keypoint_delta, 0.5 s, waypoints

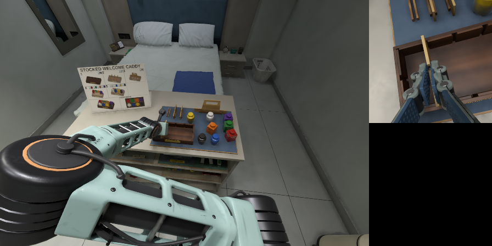R -119 625 485, 7 79 60, 99 0 -12, 4. Base. Camera 1479, 0 76 64, 100 0 0

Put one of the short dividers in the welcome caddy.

R500513500504500499495500500 B500500500
